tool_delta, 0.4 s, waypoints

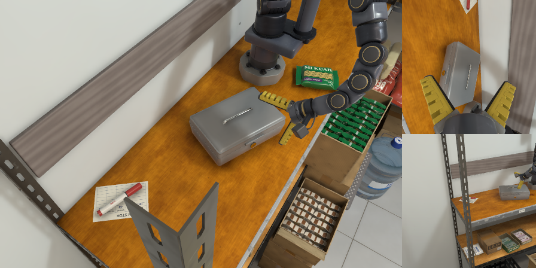R 169 610 513, -76 62 20, -45 -72 53, 88. Camera 805, -1 79 61, 100 1 0

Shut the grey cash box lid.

done
